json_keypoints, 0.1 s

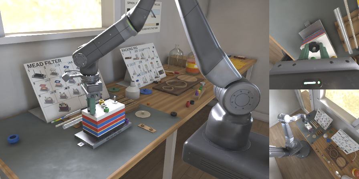R 523 248 140, 0 0 -100, 90 -43 0, 31. Base. Camera -87 732 522, 58 -73 -36, -77 -63 3
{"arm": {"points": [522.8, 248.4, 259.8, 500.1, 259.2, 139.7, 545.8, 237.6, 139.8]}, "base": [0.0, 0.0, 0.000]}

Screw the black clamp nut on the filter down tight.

{"arm": {"points": [522.8, 248.4, 259.9, 498.6, 270.3, 139.9, 547.1, 226.2, 140.0]}, "base": [0.1, 0.2, 0.000]}
